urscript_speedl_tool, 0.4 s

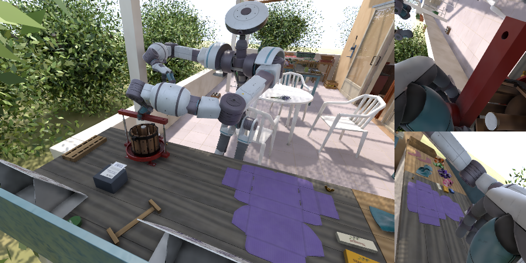R -170 342 1161, 20 95 -23, 62 -30 -73, 48, tips 21 24 153, 30 92 154, 6 93 155. L -307 457 971, -47 85 23, -43 1 -90, 27, tips 22 -35 153, 30 -83 154, 6 -82 155. Base. Camera 743, 2 49 87, 100 -4 0

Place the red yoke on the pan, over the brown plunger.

speedl(in_tool([0.000, 0.000, 0.000, 0.00, 0.00, 0.00]), a=5) # right
rq_move(151) # right
set_thumb([0.000, 0.000, 0.000]) # right
set_index([0.000, 0.000, 0.000]) # right
set_middle([0.000, 0.000, 0.000]) # right
speedl(in_tool([0.013, 0.000, 0.023, 0.00, 0.00, 0.00]), a=5) # left
rq_move(228) # left
set_thumb([0.000, 0.000, 0.000]) # left
set_index([0.000, 0.000, 0.000]) # left
set_middle([0.000, 0.000, 0.000]) # left
set_base([0.000, 0.000, 0.000])
